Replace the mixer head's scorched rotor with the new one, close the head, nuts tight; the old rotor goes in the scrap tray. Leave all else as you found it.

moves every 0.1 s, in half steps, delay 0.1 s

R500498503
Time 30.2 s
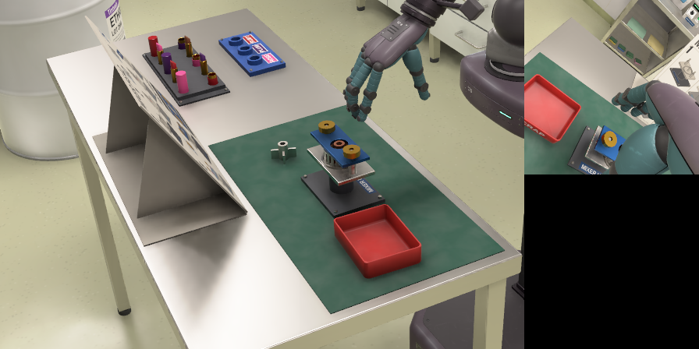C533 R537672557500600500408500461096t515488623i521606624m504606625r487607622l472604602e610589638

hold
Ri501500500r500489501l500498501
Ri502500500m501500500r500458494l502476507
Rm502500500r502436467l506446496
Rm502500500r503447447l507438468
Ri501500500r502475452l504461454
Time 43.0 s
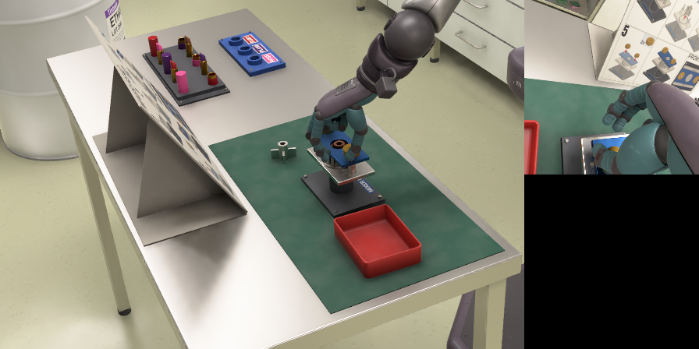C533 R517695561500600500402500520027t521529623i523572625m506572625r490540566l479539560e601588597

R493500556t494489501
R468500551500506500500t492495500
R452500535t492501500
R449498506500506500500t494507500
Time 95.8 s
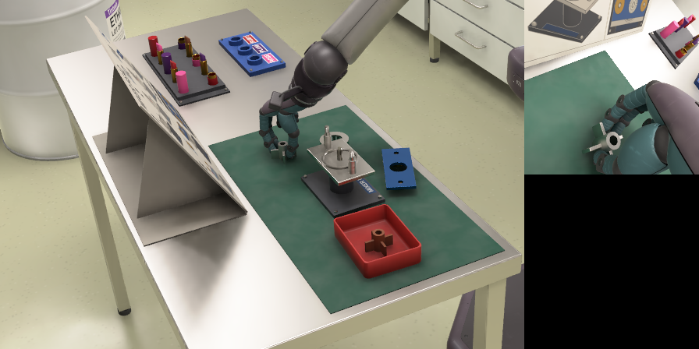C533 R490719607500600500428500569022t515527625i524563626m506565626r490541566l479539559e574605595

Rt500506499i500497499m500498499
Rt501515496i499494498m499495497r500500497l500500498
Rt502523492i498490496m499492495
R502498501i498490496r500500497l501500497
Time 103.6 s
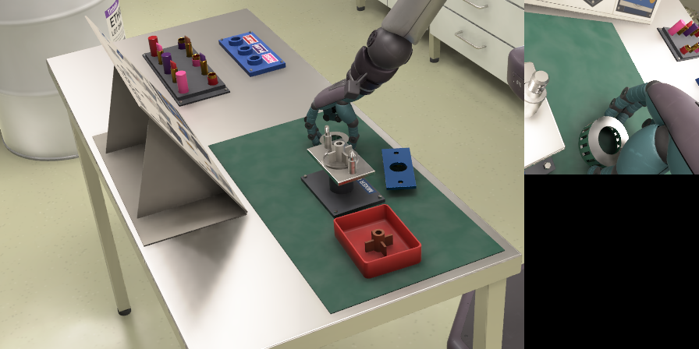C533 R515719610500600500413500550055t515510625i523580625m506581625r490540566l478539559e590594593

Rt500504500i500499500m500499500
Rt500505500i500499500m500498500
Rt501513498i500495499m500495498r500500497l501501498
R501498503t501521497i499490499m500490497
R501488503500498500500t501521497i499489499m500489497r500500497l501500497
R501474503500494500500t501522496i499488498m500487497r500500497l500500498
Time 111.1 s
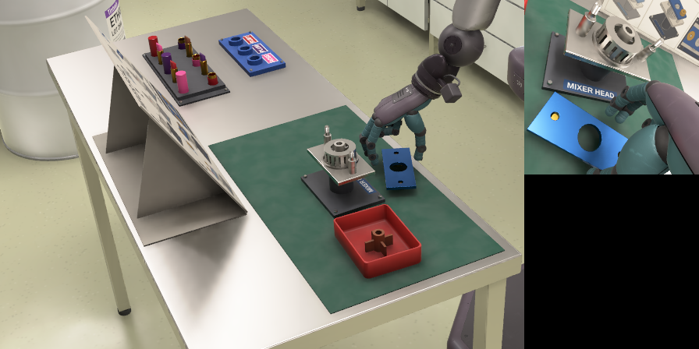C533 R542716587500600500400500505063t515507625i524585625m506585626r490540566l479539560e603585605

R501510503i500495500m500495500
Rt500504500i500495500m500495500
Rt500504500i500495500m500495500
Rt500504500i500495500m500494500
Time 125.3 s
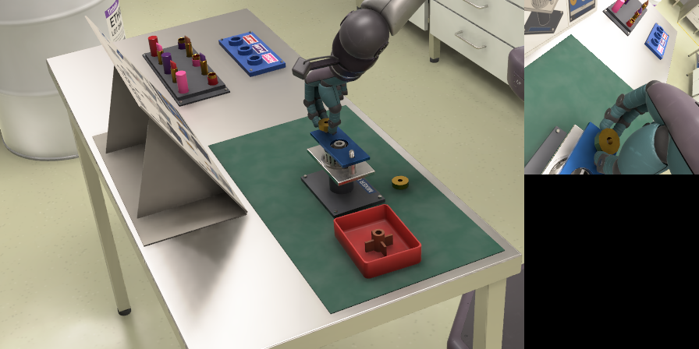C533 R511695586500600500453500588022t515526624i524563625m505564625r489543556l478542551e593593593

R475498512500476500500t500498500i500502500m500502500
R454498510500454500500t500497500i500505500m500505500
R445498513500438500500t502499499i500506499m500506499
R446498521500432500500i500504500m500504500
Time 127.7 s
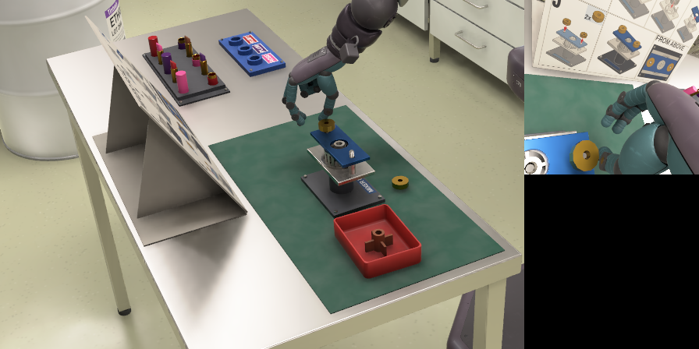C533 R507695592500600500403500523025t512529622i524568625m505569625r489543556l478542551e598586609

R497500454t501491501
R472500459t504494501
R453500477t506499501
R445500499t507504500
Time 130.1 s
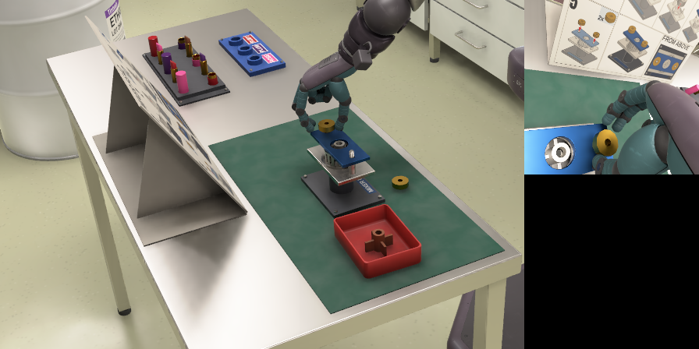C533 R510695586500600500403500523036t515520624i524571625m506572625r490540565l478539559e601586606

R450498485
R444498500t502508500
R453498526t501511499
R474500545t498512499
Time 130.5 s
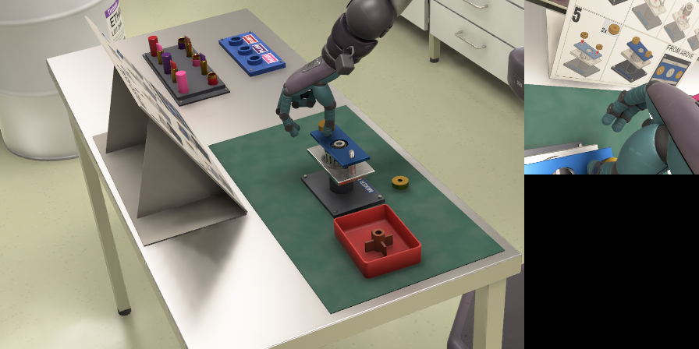C533 R502695584500600500403500523040t518516625i524571625m506572625r490540566l479539560e595588605

R505498552t496509499
R531498546t496504499
R549498524t497500500
R554500503t498498500
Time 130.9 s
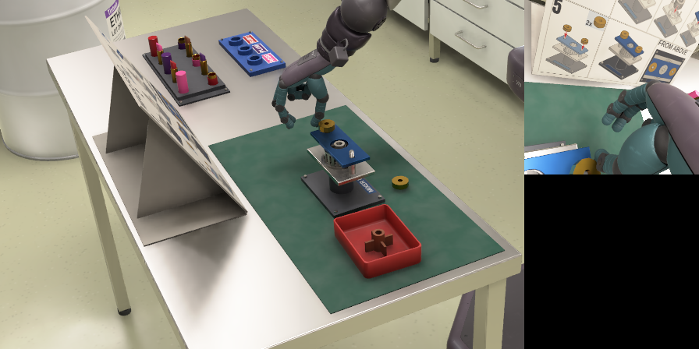C533 R503695592500600500403500523028t515529623i524571625m506572625r490540566l479539560e595588607

R544500479t499495500
R527500460t501494501
R497500454t503493501e488506489
R472500456t505495501
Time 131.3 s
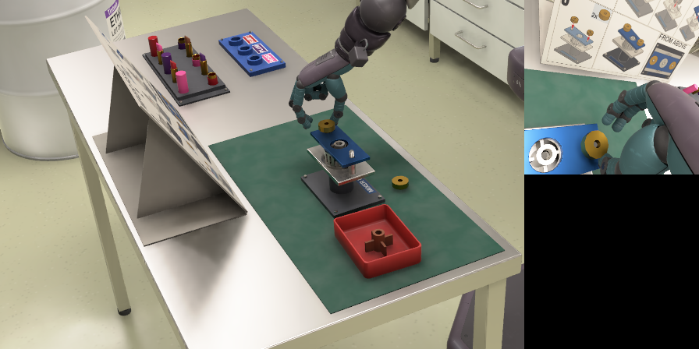C533 R510696589500600500403500523033t509524623i524571625m506572625r490540566l479539560e600586607

R450500473t508499501
R441498494t509506500
R451498522t507512500
R472498544t502514499
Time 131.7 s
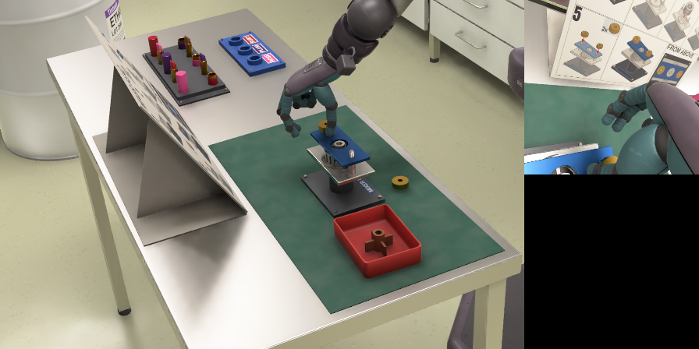C533 R502696584500600500403500523043t518513625i524571625m506572625r490540566l479539560e595588605

R504498551t498511499
R530498548t495506499
R550500527t494501500
R556502507t495496500
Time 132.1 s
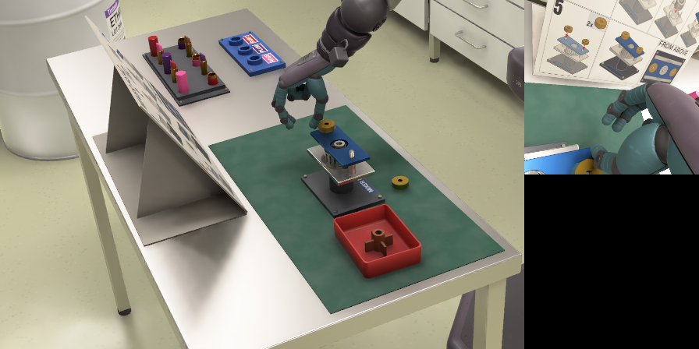C533 R503695591500600500403500523026t519531623i524571625m506572625r490540566l479539560e595588608

R546502478t496492501
R530500463t498489502
R520500463t501489502
R515500474t504491502
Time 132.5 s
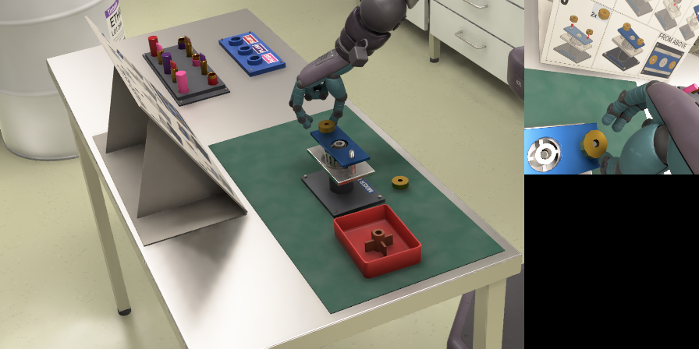C533 R510696589500600500403500523032t510524624i524571625m506572625r490540566l479539560e600586607

R511500488t506495501
Rt502500500
R503498502t501503500
hold
hold
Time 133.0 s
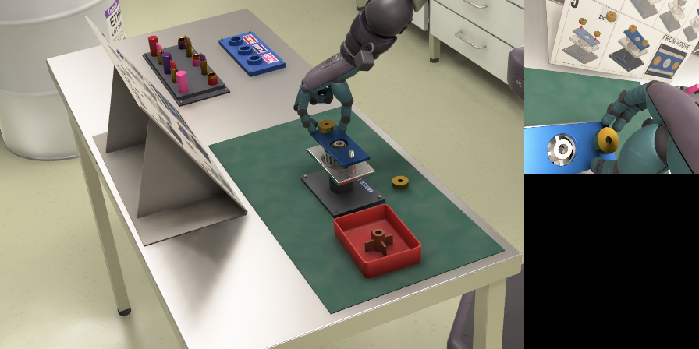C533 R511696586500600500403500523038t515519625i524571625m506572625r490540566l479539560e601586606

R495498504
R486498503
R474500492
R462500481
R450500485
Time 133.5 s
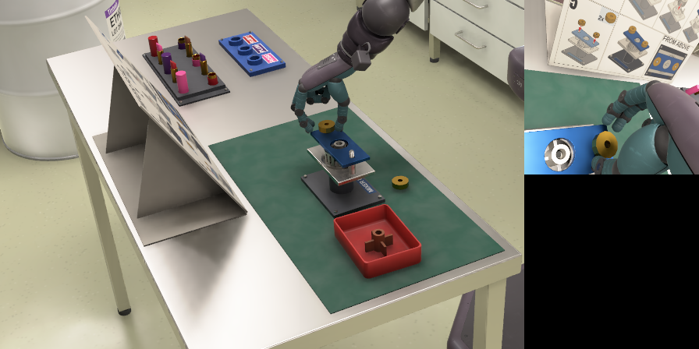C533 R510696586500600500403500523038t514519625i524571625m506572625r490540566l479539560e600586606

R444498500t502508499
R454498524t500512498
R474498545t498512498
R505498552t496508498
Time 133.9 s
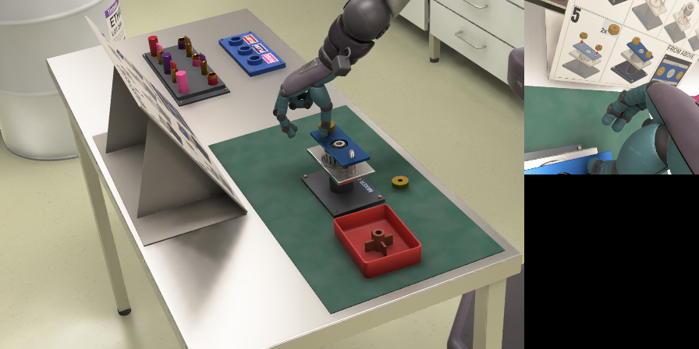C533 R501696584500600500403500523038t519519625i524571625m506572625r490540566l479539560e594589605

R531498546t496503499
R549498524t497500500
R554500503t498498501
R544500479t499495501
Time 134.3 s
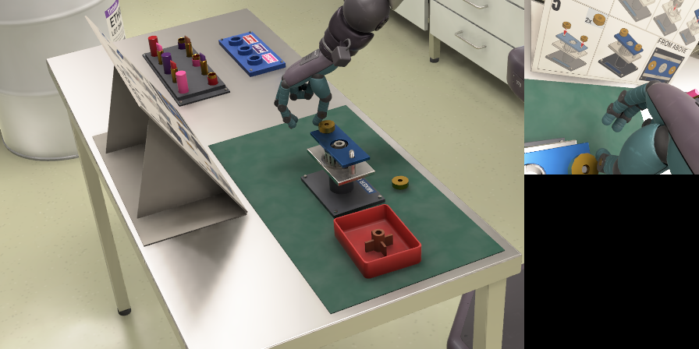C533 R503696592500600500403500523028t515529623i524571625m506572625r490540566l479539560e597587608

R526500462t501493502
R497498454t502493501
R470498455t505494501
R448498469t508499501
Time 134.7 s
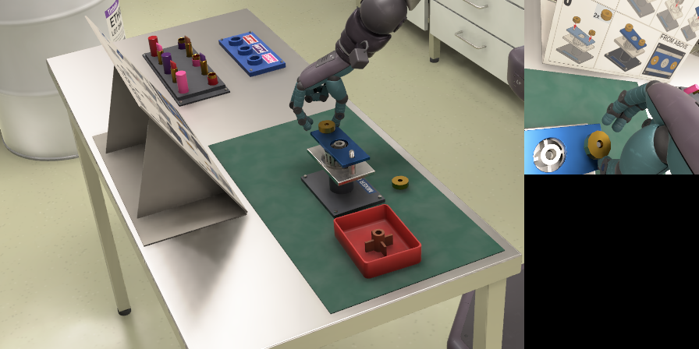C533 R509696588500600500403500523035t508521624i524571625m506572625r490540566l479539560e600586606

R438500491t510506501e454520500
R445500523t508513500
R467500548t502513499
R503498556t499508499
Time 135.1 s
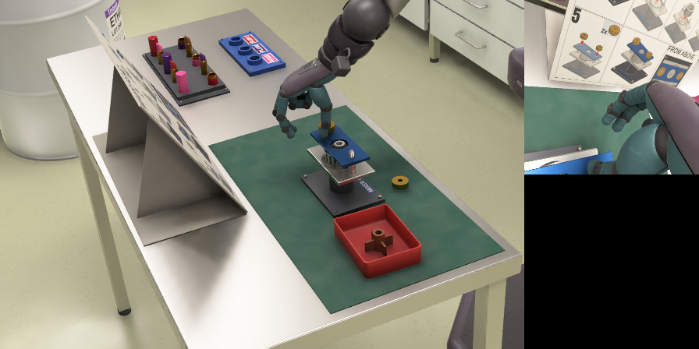C533 R501696584500600500403500523039t519517625i524571625m506572625r490540566l479539560e593589605

R536498549t498504499
R558498528t497500500
R567498505t497496500
R555500473t497494501
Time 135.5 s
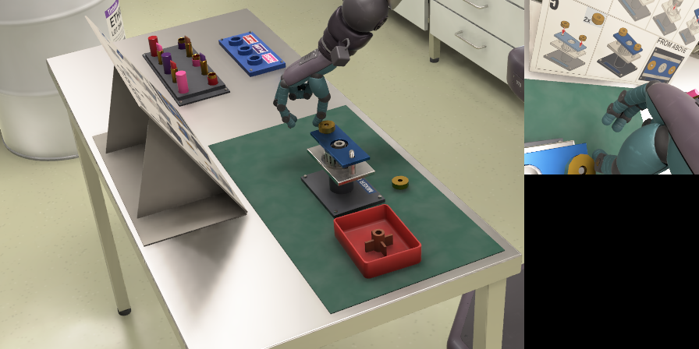C533 R504696593500600500403500523029t517527624i524571625m506572625r490540566l479539560e596587608

R535500456t499495501
R517500461
hold
R503498495t501501500
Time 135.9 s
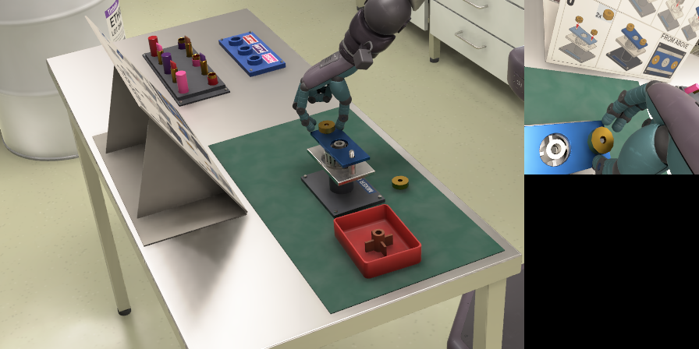C533 R511696587500600500403500523035t514521625i524571625m506572625r490540566l479539560e601586606

hold
hold
Rt500507500i500496501m500495500
hold
Ri500495500m500495500
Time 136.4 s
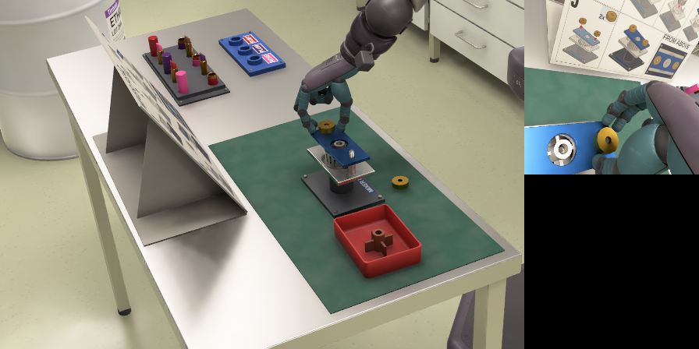C533 R511696586500600500403500523033t515523625i524571625m506571625r490540566l479539560e601586606

Rt500500499i500493500m500495500
Rt500500499i500493499m500495500
Rt500503500i500499500m500499500
Rt501514497i499496498m500497498r500500499l500500499
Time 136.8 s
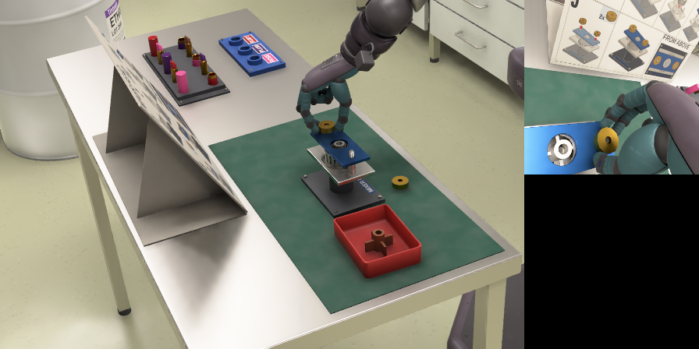C533 R511696586500600500403500523026t515524625i524565626m506565626r490540566l479539560e601586606

Rt502525493i498492497m499493496r500500497l500500497
Rt503531489i498487495m499488494
Rt503528490m499488495r500500497
R501498503500524500500t504528490r500500497l501501497
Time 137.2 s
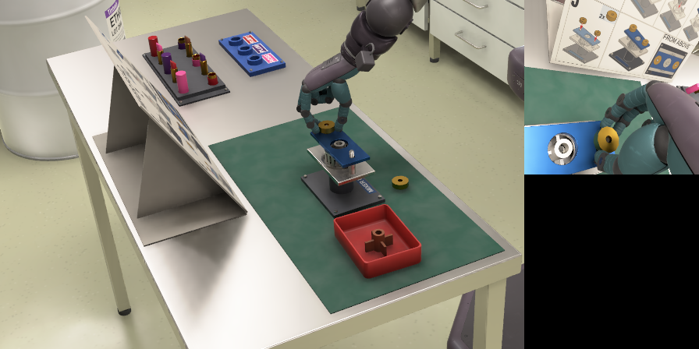C533 R512696586500600500403500523022t514527624i524565625m506564625r490540564l479539558e601586606

R501498503500568500500i498487496
R499498502500608500500r500500497e472528439
R499498502502630501500r500501497l500500498
R499498502502636501500
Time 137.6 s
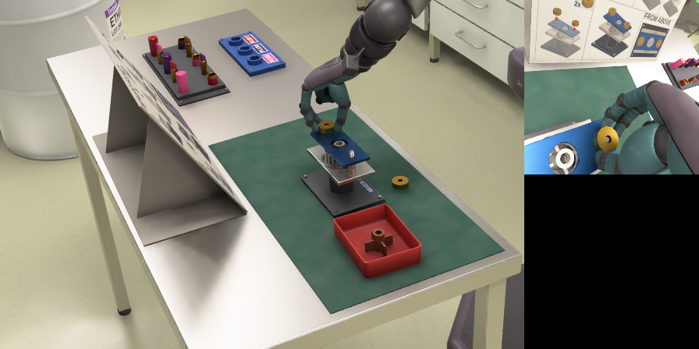C533 R512696586501600500414501552021t514527624i524564625m506563624r490540561l479540555e599588600

R499498502502638501500m500490496r500501497l500500498
R501498503500638500500
R499498504500638500500e419572456
R502498504500630500500t507528490r500501499l500501499
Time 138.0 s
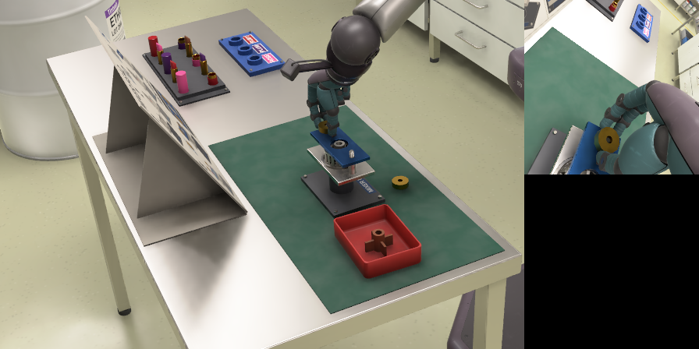C533 R512696586500600500469500595021t513527624i524564625m505564625r490541558l479540553e589597588

R502498504500616500500
R502498504500598500500
R501498503500578500500t509528490m500488495r499501499l500501499
R501498503498554499500
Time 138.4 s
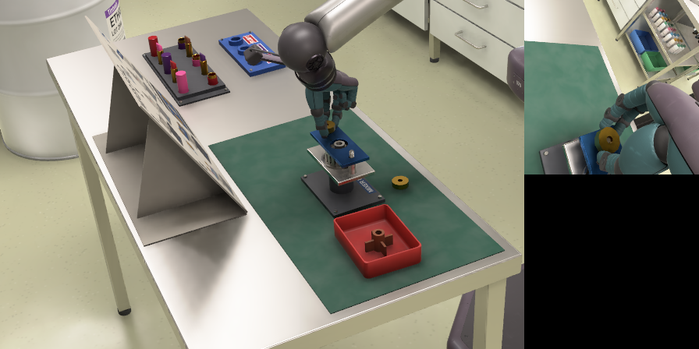C533 R511696586499600500547500588021t512528624i524563625m506564625r490542557l478541552e578607585

R502498504498530499500
hold
hold
hold
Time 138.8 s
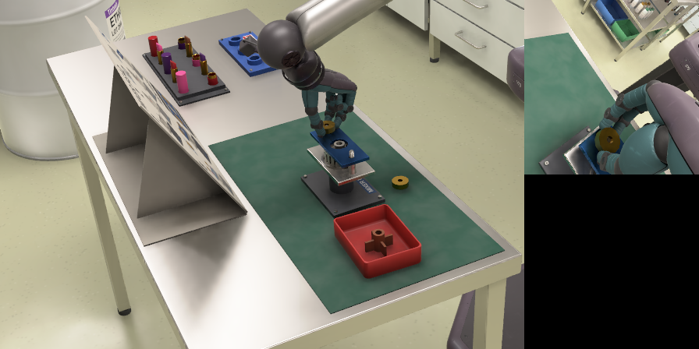C533 R511696586500600500567500575021t512528624i525563625m506565625r489543556l478542551e574611585

Rt510528490i497488496
hold
hold
R501498503500526500500
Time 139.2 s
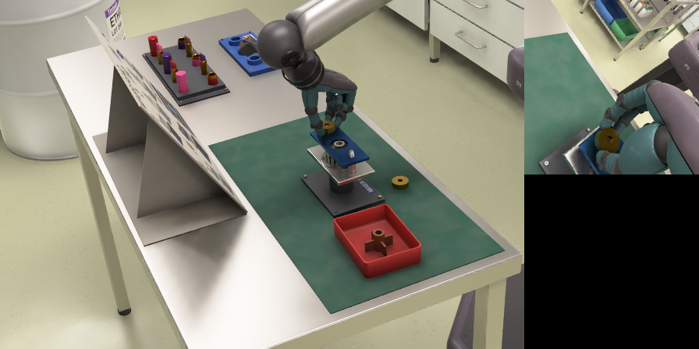C533 R511696586500600500567500574021t513528624i524563625m506565625r489543556l478542551e574611585

R501498503500548500500
R501498503500560500500
R501498503500554500500
R503498502500536500500
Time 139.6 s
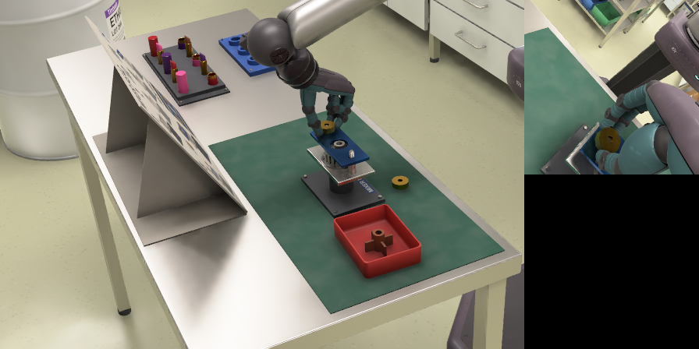C533 R511696586500600500578500562021t513528624i524563625m506565625r489543556l478542551e571613586

R503498502t511527490i497487496
hold
hold
Rt509521493i498491497m499490496
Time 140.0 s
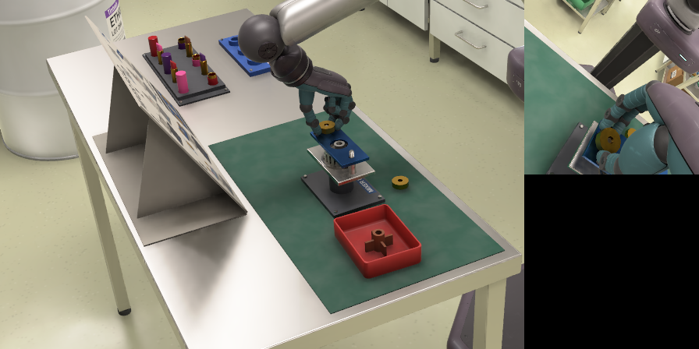C533 R511696586500600500589500546021t513528624i524563625m506565625r489543556l478542551e569615587

Rt503507499i499497499m500496499
Rt499499500i500501500m500501500
Rt500497500i500503500m500503500
Rt500496500i500505500m500505500
Rt502487500i500515500m500514500r500500503l501498504
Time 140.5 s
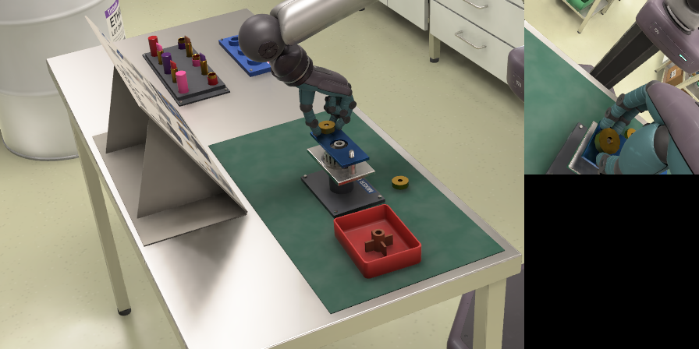C533 R512696586500600500589500546026t512525624i524565625m506567625r489543556l478542551e569615587

Rt503489500i500515500m500510500r500499504l500499503
Rt502493500i500510500r500498507l501498506
Ri500502500r500499504
Rr500501504l500500503
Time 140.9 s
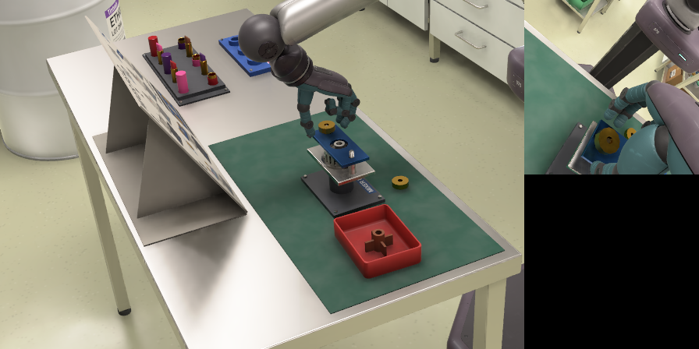C533 R512696586500600500589500545049t514515624i524580625m506578625r490541561l478540556e569615587

Rt501501500r500500502l500500502
Rr500500502
R502496501500498500500
R510486500500482500500r500499501l501500501
R522478493500460500500r500499501
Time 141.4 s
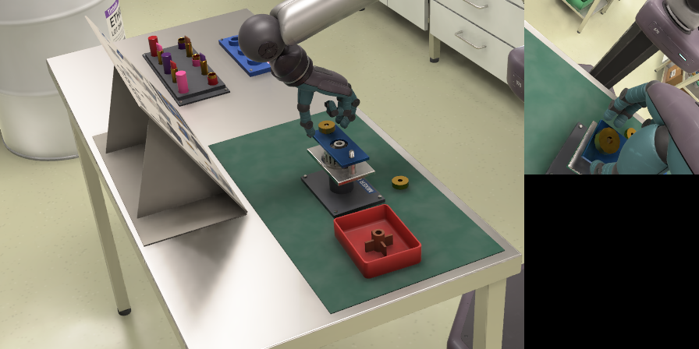C533 R511696586500600500589500546048t515515624i524578625m506578625r490541565l478539558e569615587

R539478486500430500500
R555484480500404500500r500500501e581432488
R570492473500388500500
R579494470500382500500
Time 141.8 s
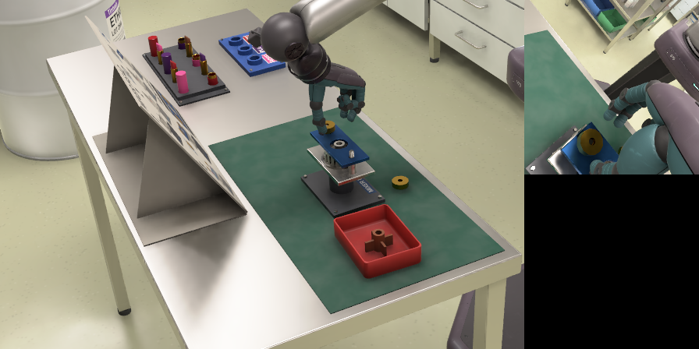C533 R517693584500600500568500573048t515515624i524578625m506578625r490540566l479539559e578607585

R583498467500380500500
R585504469500380500500
R578528471500380500500
R571554474500382500500
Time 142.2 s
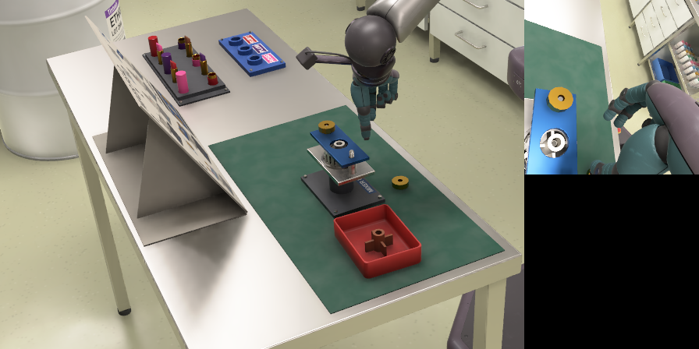C533 R530693578500600500503500600048t515515624i524578625m506578625r490540566l479539559e597593588

R555584480502382501500
R539602486500386500500e518492505
R525598493500402500500e498504492
R514582497498426499500
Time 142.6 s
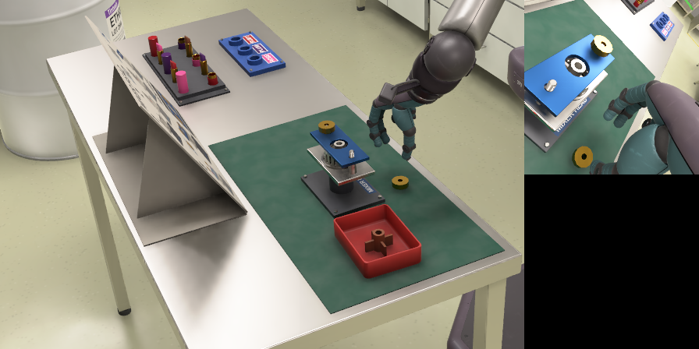C533 R540705574499600501437499578048t515515624i524578625m506578625r490540566l479539559e606588591

R506550502498458499500
hold
hold
hold
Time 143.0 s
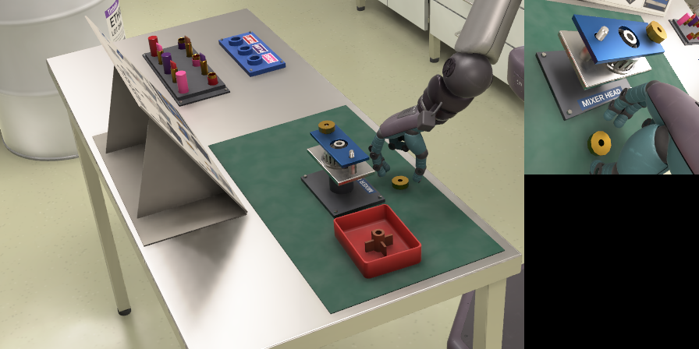C533 R542716573501600500415500552048t515515624i524578625m506578625r490540566l479539559e605589589

hold
R502506504499500502500t500505500i500495500m500495500
R503516507
R503522507t500505500i500495500m500495500
R501520506t500504500i500495500m500495500
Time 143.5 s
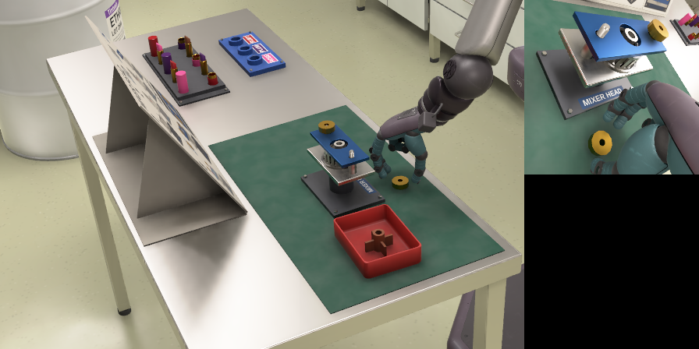C533 R542717574500600500415500552041t515519625i524575626m506575625r490540566l479539559e605590588

R501516503t500504500i500495500m500495500
R501510503t500504500i500494500m500495500
R501506503t500505500i500494500m500495500
R501502503t500505500i500494500m500495500
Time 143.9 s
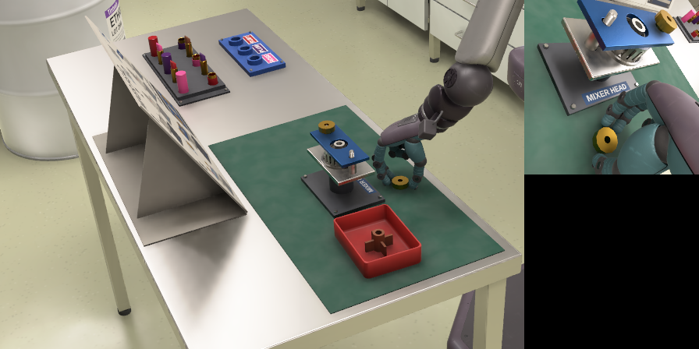C533 R542721574500600500415500552031t515523625i524569626m506569625r490540566l479539559e603592585

Rt500505500i500494500m500495500
Rt499500500i500499500m500495500
Rt500504499i499497499m500499499
R502498501t501511497i499495498m500497498r500500498l500500498
R502488501500496500500t501516496i499493498m500496498r500500497
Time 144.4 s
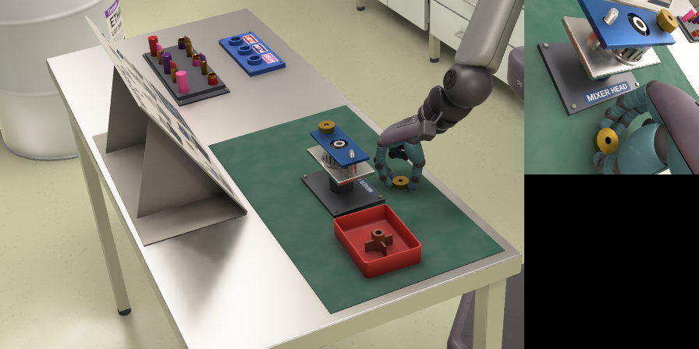C533 R542721574500600500415500552024t515525625i524565626m506564626r490540566l479539559e603592585

R501474503500492500500t501512497i499494498l501500497
R502448504500488500500t501512497i499493498m500495498r500500497
R501424503500482500500m500494498r500500497l501501498
R501404503500476500500t501513497l500500498
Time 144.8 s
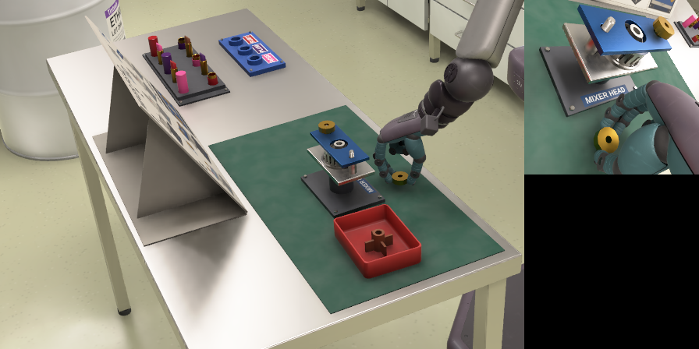C533 R542717574500600500413500549022t515527624i524564625m506565625r490540563l479539557e605590588

R499394502500470500500t502515496i498492498m500493498r500500497l500500498
R489392498500466500500t502516495i498491497m500493497l500500498
R475396490500462500500r500501497l500501498
R451416479500462500500t502516496r500501497l500501498
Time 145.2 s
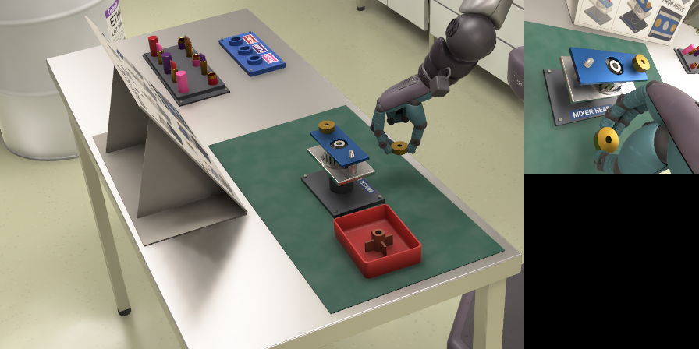C533 R542700574500600500406500534022t515527624i524564625m506564625r490540560l479540554e615582604

R431440470500464500500i499491498l500501498
R417468462500470500500
R414490463500476500500r500501499l500501499
R429510468499482502500
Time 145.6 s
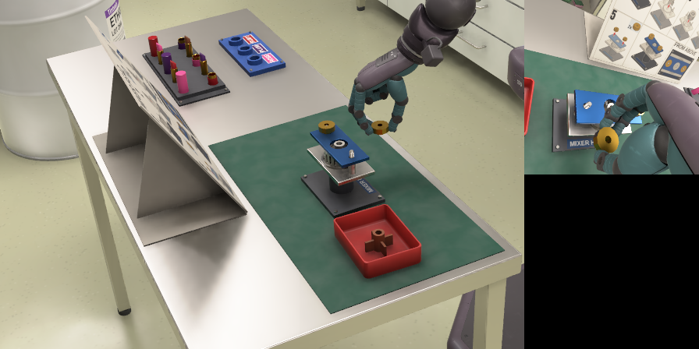C533 R531688569500600500401500513022t515527624i524564626m507564625r490541557l478541552e615581608

R450522478499486502500
R474520489r500501499
hold
R497502501
